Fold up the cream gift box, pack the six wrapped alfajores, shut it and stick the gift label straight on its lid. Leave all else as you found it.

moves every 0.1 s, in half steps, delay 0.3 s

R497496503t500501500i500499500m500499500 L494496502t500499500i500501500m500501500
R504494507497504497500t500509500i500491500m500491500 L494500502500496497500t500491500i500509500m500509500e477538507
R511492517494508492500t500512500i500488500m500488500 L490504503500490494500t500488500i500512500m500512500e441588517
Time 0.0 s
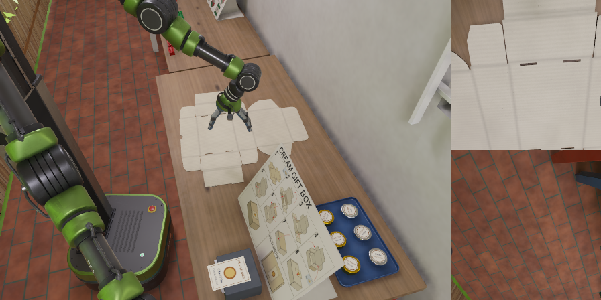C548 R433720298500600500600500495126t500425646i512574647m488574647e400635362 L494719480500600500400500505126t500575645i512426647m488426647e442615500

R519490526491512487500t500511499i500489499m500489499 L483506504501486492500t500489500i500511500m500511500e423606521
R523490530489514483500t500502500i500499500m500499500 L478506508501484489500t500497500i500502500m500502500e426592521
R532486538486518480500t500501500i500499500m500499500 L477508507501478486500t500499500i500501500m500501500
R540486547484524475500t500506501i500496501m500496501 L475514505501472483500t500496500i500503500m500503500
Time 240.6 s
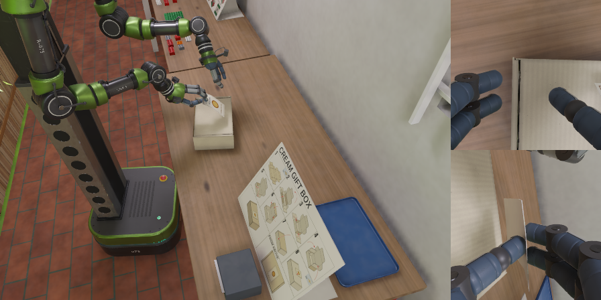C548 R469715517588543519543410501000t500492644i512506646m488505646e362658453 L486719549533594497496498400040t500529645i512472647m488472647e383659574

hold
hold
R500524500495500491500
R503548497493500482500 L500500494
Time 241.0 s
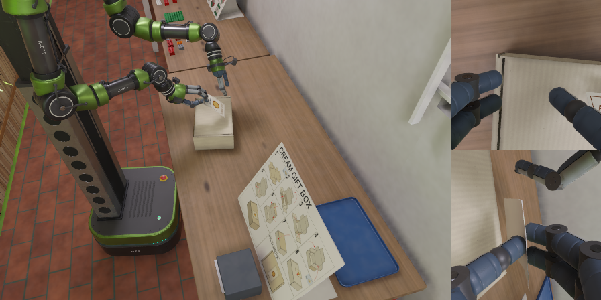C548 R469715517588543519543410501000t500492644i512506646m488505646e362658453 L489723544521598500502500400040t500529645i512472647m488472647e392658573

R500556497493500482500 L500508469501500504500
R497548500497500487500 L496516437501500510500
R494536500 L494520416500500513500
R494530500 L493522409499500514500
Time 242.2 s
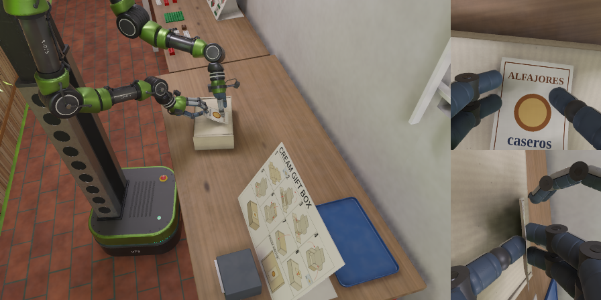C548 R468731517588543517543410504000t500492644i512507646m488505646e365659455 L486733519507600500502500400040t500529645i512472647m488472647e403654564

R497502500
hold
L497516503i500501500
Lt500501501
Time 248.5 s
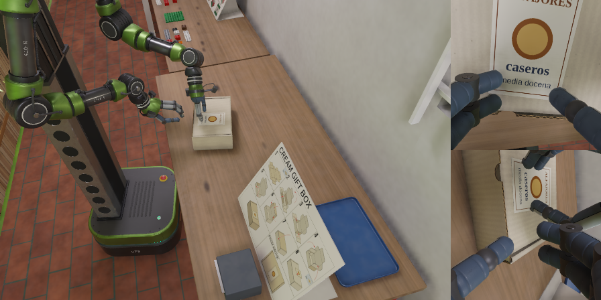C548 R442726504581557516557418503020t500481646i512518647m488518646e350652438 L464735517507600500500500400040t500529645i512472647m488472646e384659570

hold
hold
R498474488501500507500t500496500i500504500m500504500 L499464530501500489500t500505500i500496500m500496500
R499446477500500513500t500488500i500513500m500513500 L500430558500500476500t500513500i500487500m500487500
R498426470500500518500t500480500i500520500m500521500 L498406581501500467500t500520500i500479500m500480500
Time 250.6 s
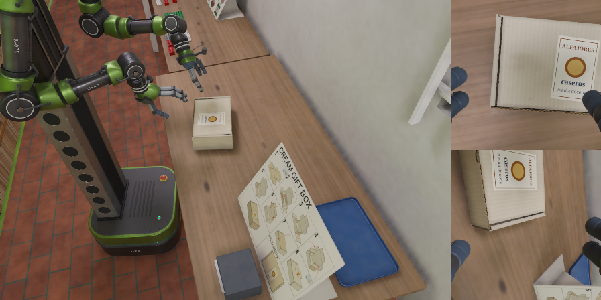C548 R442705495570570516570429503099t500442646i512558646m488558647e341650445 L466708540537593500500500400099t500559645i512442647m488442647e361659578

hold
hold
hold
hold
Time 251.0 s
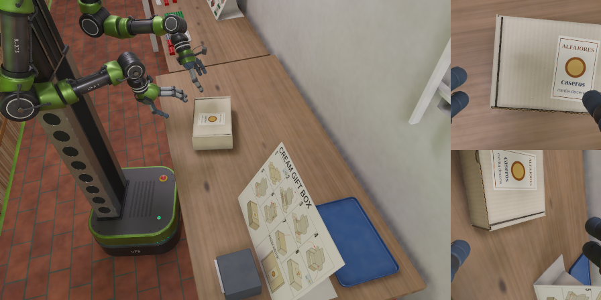C548 R442705495570570516570429503099t500442646i512558646m488558647e341650445 L466708540537593500500500400099t500559645i512442647m488442647e361659578

done
